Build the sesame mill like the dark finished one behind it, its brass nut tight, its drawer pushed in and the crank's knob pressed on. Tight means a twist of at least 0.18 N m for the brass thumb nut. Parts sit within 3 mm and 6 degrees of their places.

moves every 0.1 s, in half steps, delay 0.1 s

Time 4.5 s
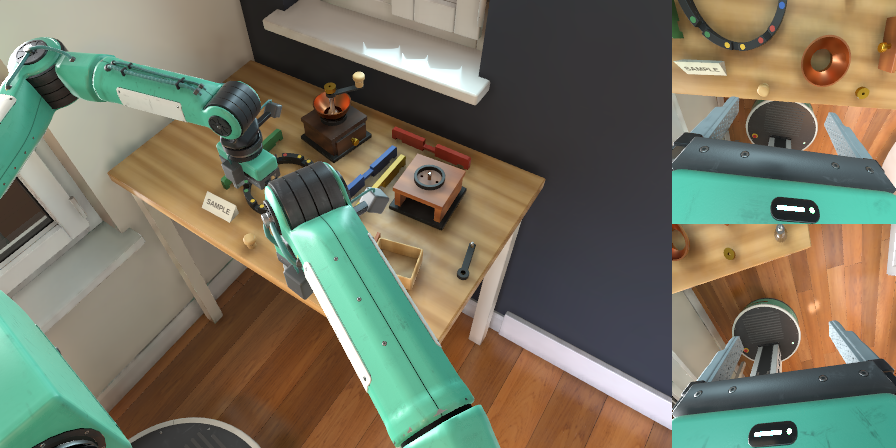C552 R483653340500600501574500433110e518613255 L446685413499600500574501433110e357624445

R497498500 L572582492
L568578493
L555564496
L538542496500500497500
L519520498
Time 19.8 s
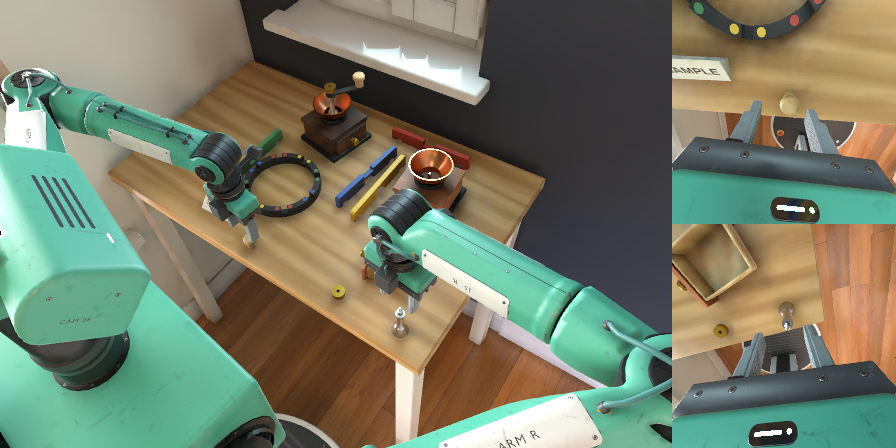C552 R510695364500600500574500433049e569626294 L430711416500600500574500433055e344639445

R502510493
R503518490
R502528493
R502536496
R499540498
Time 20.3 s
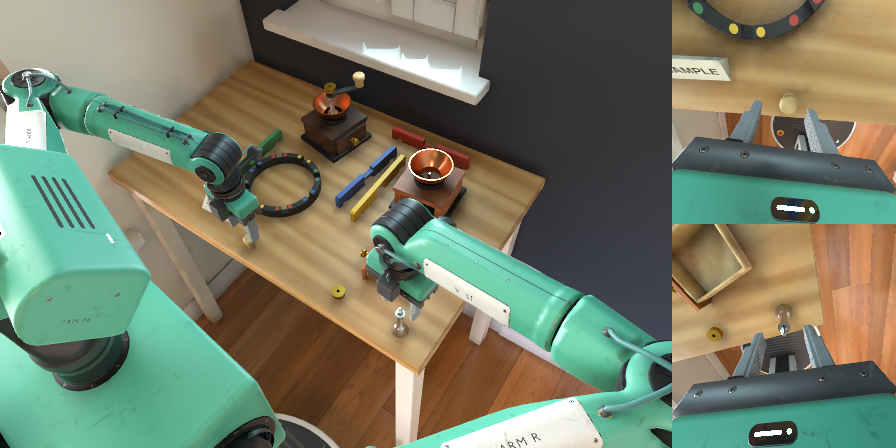C552 R510700363500600500574500433049e569628293 L430710415500600500574500433055e344639445

R499540498e499516511
R499530498
R500518497500500500460
R500508497500498500460
R500500497500498500460
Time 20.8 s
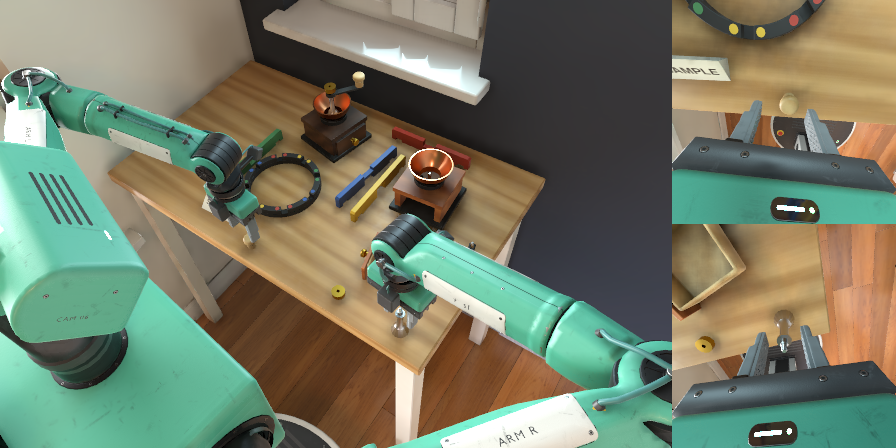C552 R510708363500600500574500433042e569632295 L430711415500600500574500433055e344639445

R499498498500500500480
hold
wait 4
R500492497
R500482497
R501470504
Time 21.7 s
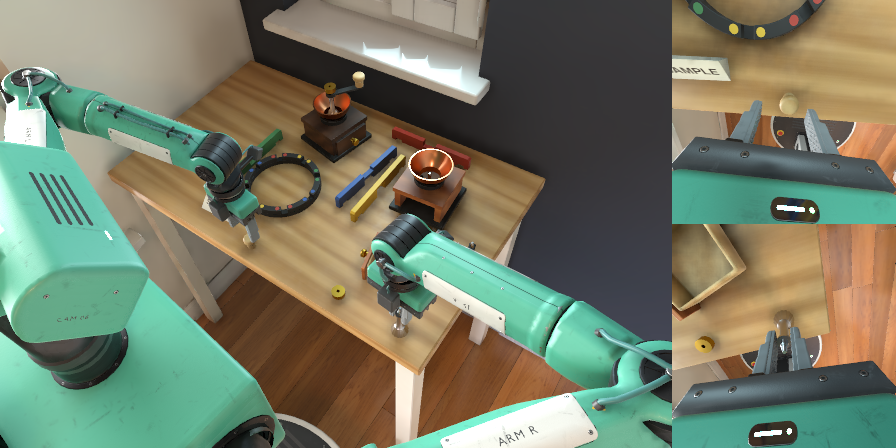C552 R510708363500600500574500433017e569632295 L430711416500600500574500433055e344639445

R503460513
R510454535
R516454561
R520458585
R524458600
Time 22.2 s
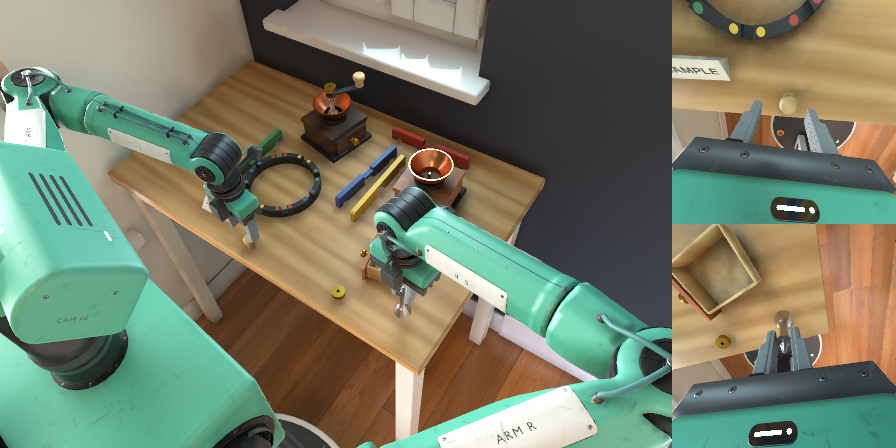C552 R512698371500600499574500433017e568628298 L430710415500600500574500433055e344639445

R527458603e470482566
R527458603
R527458603
R527460603
R528460605
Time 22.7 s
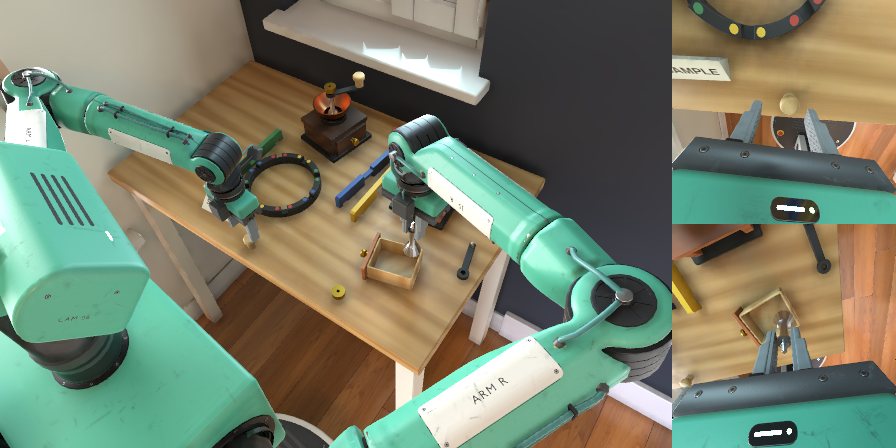C552 R519687398500600499574499433017e560624315 L430711416500600500574500433055e344639445

R527460603
R528462602503500500500
R528466602
R528476602
R525490594
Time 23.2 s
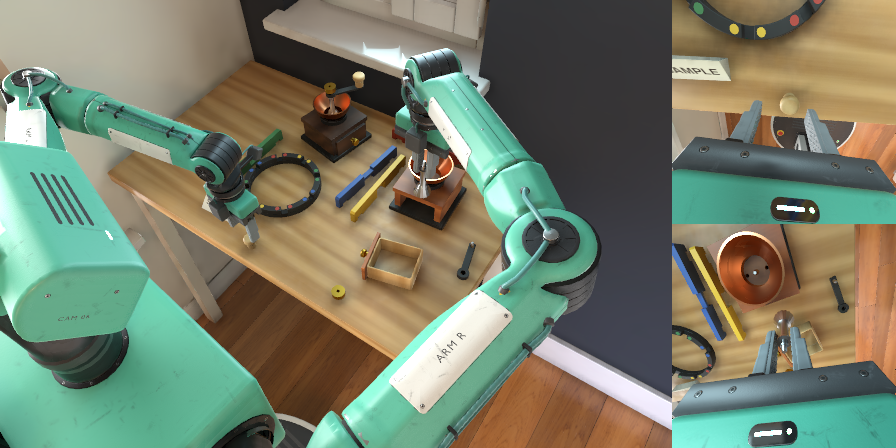C552 R527677426499600499574500433017e546623334 L430711416500600500574500433055e344639445

R518508572
R511520544
R509524518
R504518502
hold
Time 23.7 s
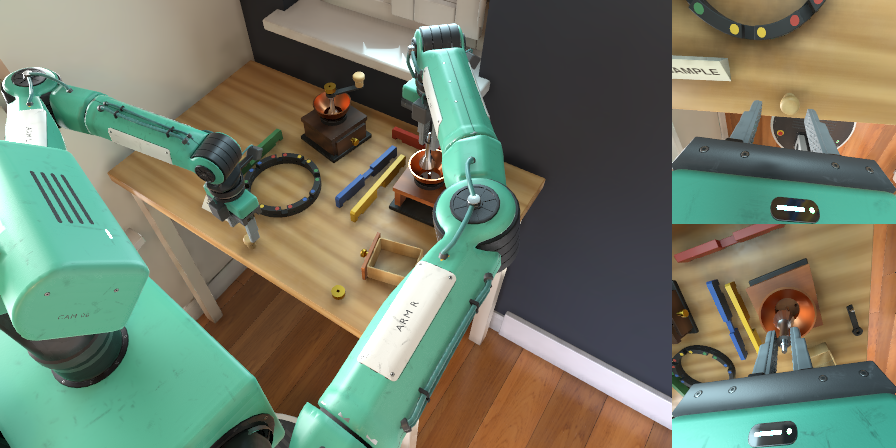C552 R531679442500600500574500433017e531628349 L430711416500600500574500433055e344639445

R499500496
hold
hold
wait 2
R501498494
hold
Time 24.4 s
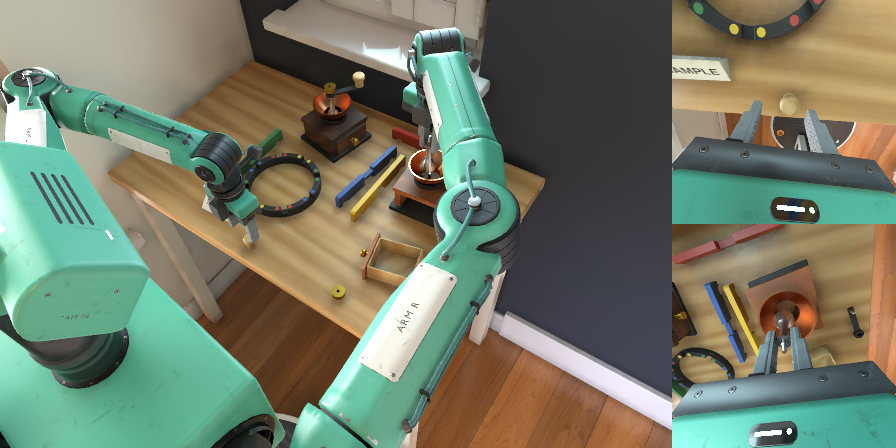C552 R531681442500600500574500433017e531628349 L430711416500600500574500433055e344639445

hold
hold
R502498496
R504500495
R505506494
R508512494
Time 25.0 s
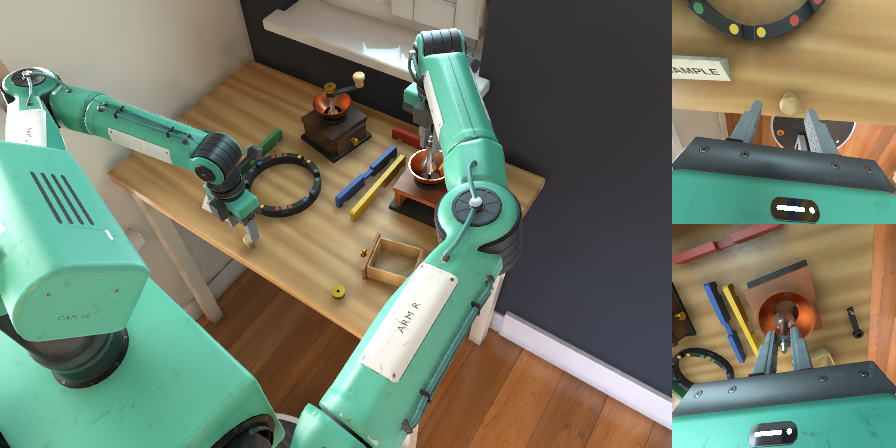C552 R531681442500600500574500433017e532628348 L430711416500600500574500433055e344639445

R506518495
R504524495
R499526496
R500524497
R502520496
